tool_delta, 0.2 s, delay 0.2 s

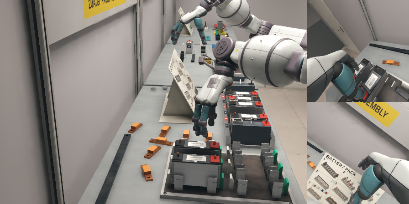R 172 326 1707, 0 100 0, -100 0 8, 119, tips 21 -14 152, 30 130 154, 6 130 155. L 171 480 1055, 0 100 1, 52 -1 85, 65, tips 21 -15 153, 30 -100 155, 6 -100 154. Base. Camera 660, 0 35 94, 100 0 0

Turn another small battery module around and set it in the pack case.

R500500500t500500500i500500500 L493416521502499456501t500501500i500499500m500499500 B500500500
